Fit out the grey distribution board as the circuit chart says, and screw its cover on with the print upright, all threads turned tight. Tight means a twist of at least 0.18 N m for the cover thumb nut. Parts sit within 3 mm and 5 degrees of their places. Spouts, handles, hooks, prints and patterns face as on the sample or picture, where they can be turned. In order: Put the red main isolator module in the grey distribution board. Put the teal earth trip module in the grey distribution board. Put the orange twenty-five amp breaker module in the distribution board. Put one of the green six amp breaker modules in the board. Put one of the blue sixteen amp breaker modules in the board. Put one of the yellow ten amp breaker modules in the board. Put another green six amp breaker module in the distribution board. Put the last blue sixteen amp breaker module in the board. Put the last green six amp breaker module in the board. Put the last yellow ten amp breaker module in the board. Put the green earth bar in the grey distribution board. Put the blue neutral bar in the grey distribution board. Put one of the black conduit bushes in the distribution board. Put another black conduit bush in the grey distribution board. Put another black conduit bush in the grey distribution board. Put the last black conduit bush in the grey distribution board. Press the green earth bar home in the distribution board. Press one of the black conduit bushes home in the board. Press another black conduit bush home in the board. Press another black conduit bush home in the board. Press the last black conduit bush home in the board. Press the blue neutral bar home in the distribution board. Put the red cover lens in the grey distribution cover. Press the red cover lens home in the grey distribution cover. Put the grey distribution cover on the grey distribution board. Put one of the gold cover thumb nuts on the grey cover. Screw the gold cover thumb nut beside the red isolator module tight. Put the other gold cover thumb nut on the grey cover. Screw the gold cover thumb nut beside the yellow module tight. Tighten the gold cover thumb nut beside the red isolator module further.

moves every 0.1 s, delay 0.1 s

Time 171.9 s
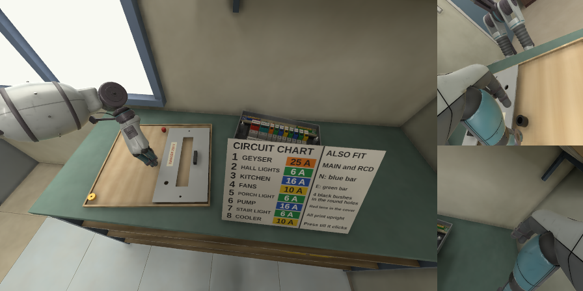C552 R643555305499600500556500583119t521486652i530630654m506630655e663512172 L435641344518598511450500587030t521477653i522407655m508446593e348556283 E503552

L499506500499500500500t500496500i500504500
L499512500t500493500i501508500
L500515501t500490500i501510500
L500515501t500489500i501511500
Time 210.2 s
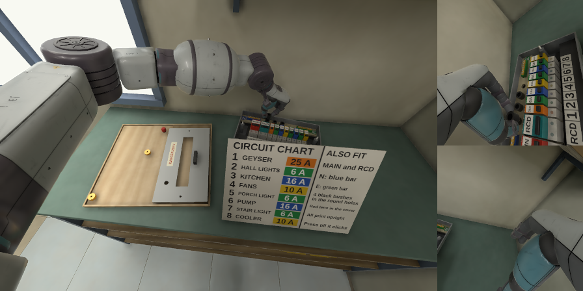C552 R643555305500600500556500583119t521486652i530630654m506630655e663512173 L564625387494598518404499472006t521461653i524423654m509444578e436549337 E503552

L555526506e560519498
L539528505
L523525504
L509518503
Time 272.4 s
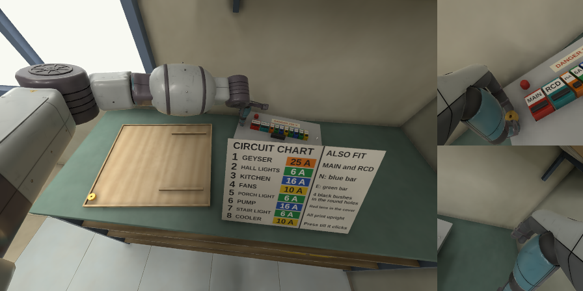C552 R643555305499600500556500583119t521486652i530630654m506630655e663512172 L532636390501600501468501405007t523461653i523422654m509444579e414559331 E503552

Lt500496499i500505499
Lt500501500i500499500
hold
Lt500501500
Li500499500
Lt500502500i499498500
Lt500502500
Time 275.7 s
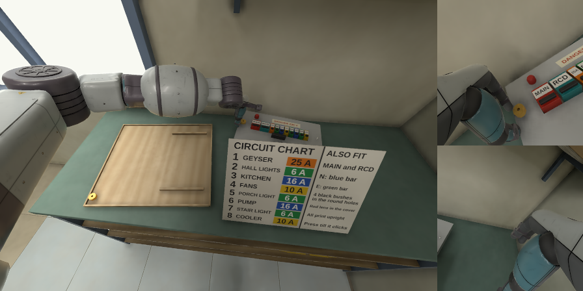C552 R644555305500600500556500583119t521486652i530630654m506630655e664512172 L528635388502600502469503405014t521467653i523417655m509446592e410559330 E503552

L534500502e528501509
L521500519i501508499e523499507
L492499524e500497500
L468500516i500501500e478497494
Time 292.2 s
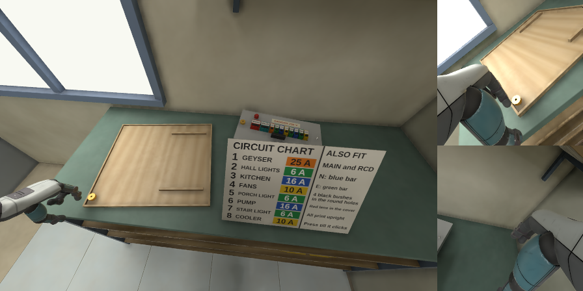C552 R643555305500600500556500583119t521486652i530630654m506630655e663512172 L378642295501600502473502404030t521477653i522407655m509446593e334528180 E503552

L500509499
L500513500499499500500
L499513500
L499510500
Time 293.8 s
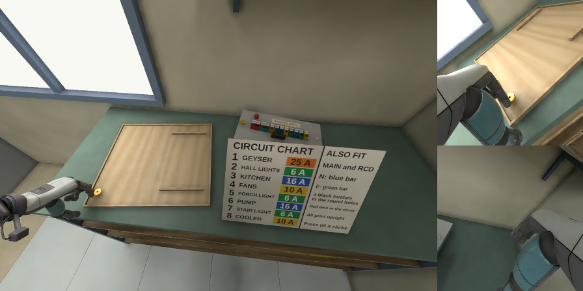C552 R643555305500600500556500583119t521486652i530630654m506630655e663512172 L383647300501600501474501404030t521477653i522407655m509446593e331536186 E503552

L498489498
L499494499
L500498500
hold
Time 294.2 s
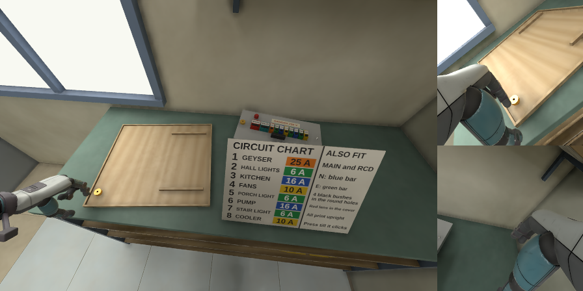C552 R643555305499600500556500583119t521486652i530630654m506630655e663512173 L383643300501600501474501403030t521477653i522407655m509446593e332533184 E503552

hold
hold
Le499495503
Le498488507
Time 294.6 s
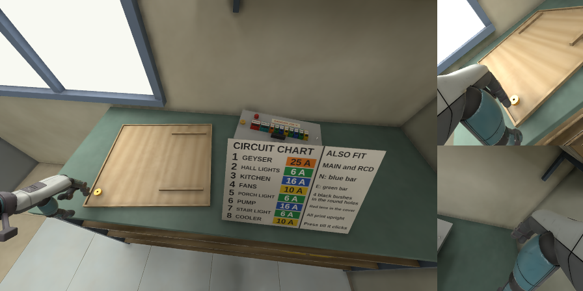C552 R643555305500600500556500583119t521486652i530630654m506630655e663512173 L383643300501600501474501403030t521477653i522407655m509446593e332533184 E503552

Le498487509
Le498487509
Le499488511
Le499488511
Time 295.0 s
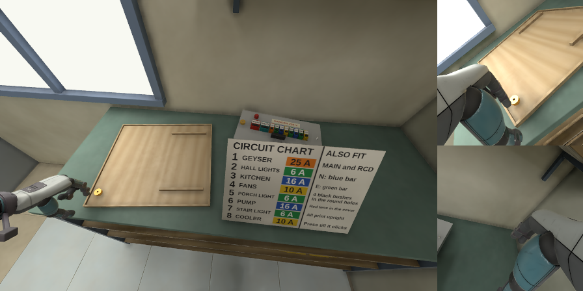C552 R643555305500600500556500583119t521486652i530630654m506630655e663512172 L383643300501600501474501403030t521477653i522407655m509446593e331528188 E503552

Le499488509
Le499488509
Le499489509
Le500490510
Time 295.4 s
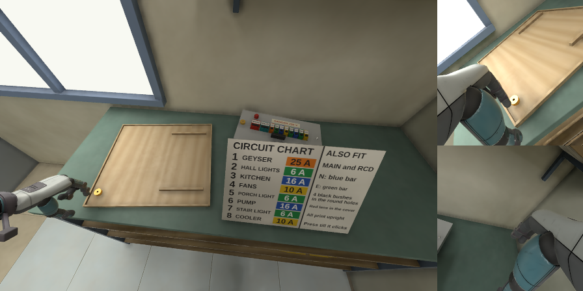C552 R643555305500600500556500583119t521486652i530630654m506630655e663512173 L383643300501600501474501403030t521477653i522407655m509446593e331523192 E503552

Le500492507
hold
hold
hold
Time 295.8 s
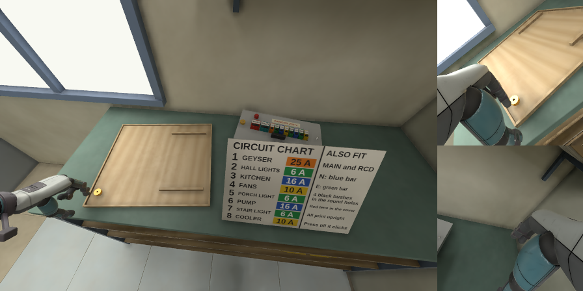C552 R643555305500600500556500583119t521486652i530630654m506630655e663512172 L383643299501600501474501404030t521477653i522407655m509446593e331519195 E503552

L499500501500499500500
L497499504500498500500t500501500i499499500
L492498512501493500500
L487498520501487500500i500499500
L484499527500480500500
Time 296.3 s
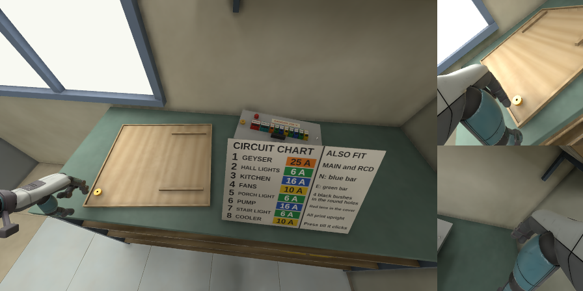C552 R643555305499600500556500583119t521486652i530630654m506630655e663512172 L381642302501600501479501402030t521478653i521407655m509446593e331521194 E503552

L488500529500474501500
L507501519500469501500
L526500507500466501500
L529499501501470501500
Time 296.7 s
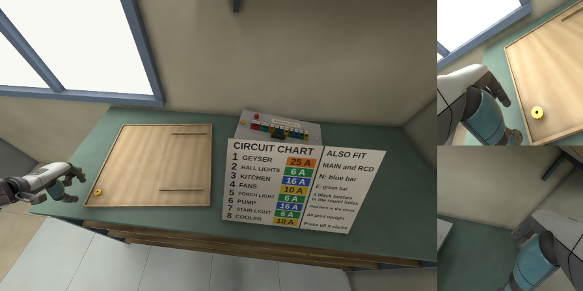C552 R643555305500600500556500583119t521486652i530630654m506630655e664512172 L379643312501600501515500401031t521478653i522406655m509446593e329532200 E503552

L523501500501478501500
L514502500500487501500
L507502500500494501500
hold
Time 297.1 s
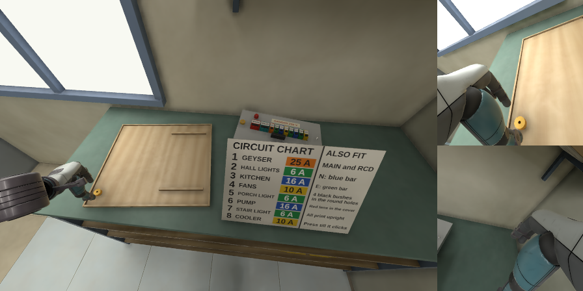C552 R643555305500600500556500583119t521486652i530630654m506630655e663512172 L388643312500600502548502412031t521478653i522406655m509446593e327538213 E503552

hold
hold
hold
L501506500499500500500t500497500i500503500
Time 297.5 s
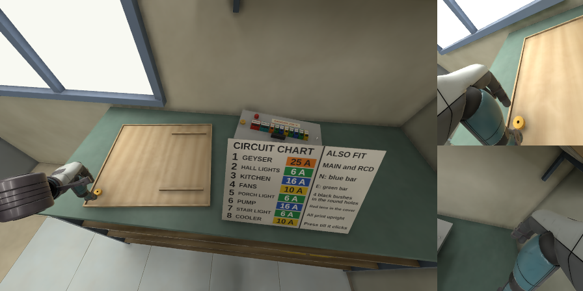C552 R643555305500600500556500583119t521486652i530630654m506630655e663512173 L388643312499600502549502413031t521478653i522406655m509446593e327539215 E503552

L501512500t501494500i501506500
L500515501499500500500t500491500i501509500
L500515501t500490500i501510500
L501512500t500489500i501511500
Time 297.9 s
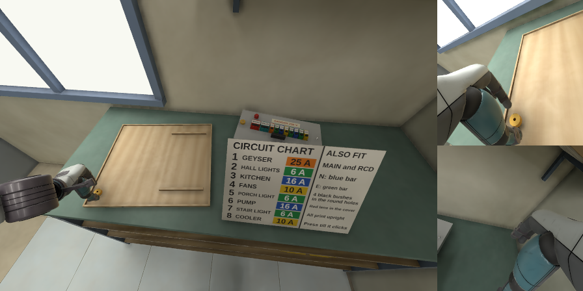C552 R643555305500600500556500583119t521486652i530630654m506630655e663512172 L389647312499600501549501413022t522472654i522412655m509446593e327540218 E503552

L500508499t500490500i501506500
Lt500496500i501506500
Lt500498499i500504499
Lt500493497i501510497m500500497
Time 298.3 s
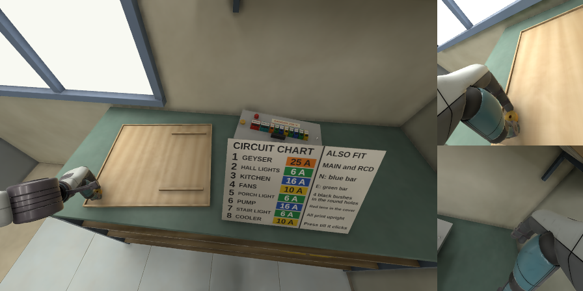C552 R643555305499600500556500583119t521486652i530630654m506630655e663512173 L389651312499600500549501413008t522462654i523420655m509446593e327540220 E503552

Lt501486496i502515495m500501496
Lt501484495i502516495m500501496
Lt501484495m500500496
L500500501m500500496
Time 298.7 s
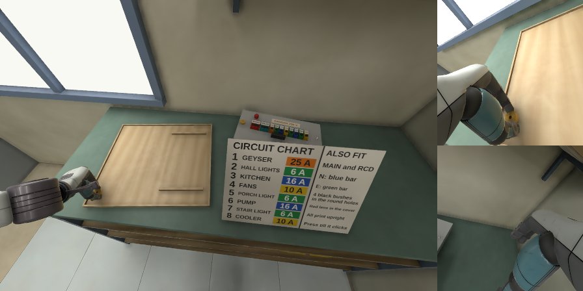C552 R643555305499600500556500583119t521486652i530630654m506630655e663512172 L389651312499600500549501413006t522462653i524423655m509447589e327540220 E503552

L500494501m500500496
L501486504m500500496
L505472513
L511460525500501500500t502485496m500500496
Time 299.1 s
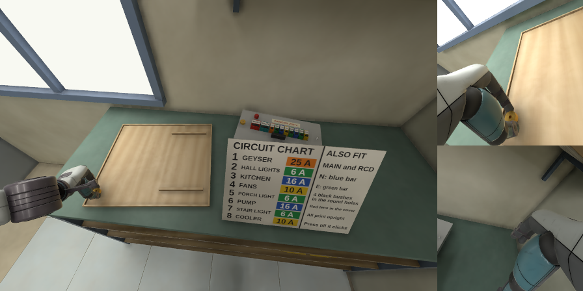C552 R643555305500600500556500583119t521486652i530630654m506630655e663512172 L389648313499600501549501413006t521462653i523423655m509446584e327540219 E503552

L520453539500502500500
L530452550500502500500
L540458553499502500500m500499498
L548467551499503500500e512506574
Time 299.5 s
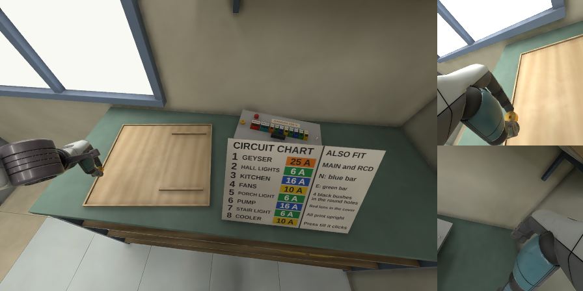C552 R643555305500600500556500583119t521486652i530630654m506630655e663512173 L397629329500600501547501412006t521462653i523423655m509446581e328541230 E503552

L554480546500503500500
L558490541501503501500m500499499
L562498535501503500500
L564499532501504500500e535506572
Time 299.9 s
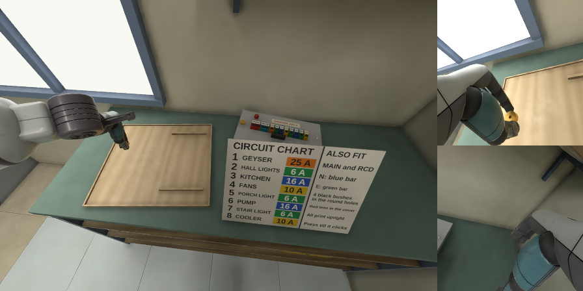C552 R643555305500600500556500583119t521486652i530630654m506630655e664512173 L420620348500600500544500410007t521462653i523423655m509445579e336544262 E503552

L565500527500504500500e539505568
L567500523500503500500e544505565
L568500520501503500500e547506560
L569500518501503500500e551506556
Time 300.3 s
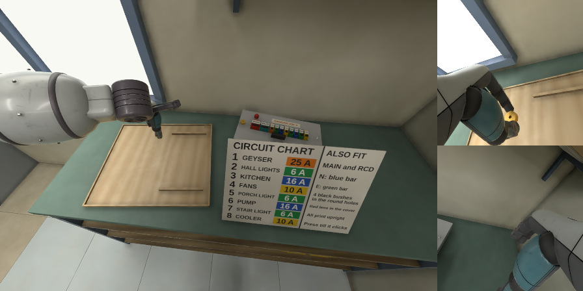C552 R643555305500600500556500583119t521486652i530630654m506630655e664512173 L449620359500600500539500408007t521462653i523423655m509445578e354547292 E503552

L569500515500503500500e553507551
L570500513500503500500e556506547
L570500511501503499500e558506542
L570499510501503499500e560505537
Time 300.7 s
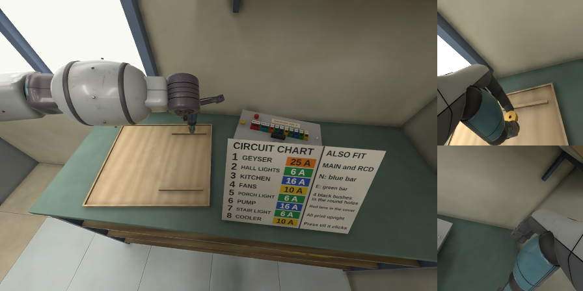C552 R643555305500600500556500583119t521486652i530630654m506630655e664512173 L479620366499600500535500406007t521462653i523423655m509445578e378550315 E503552

L570499508501503500500e562505533
L571499506501503500500e564505529
L571501504500503500500e564506525
L570500503500503499500e564504520
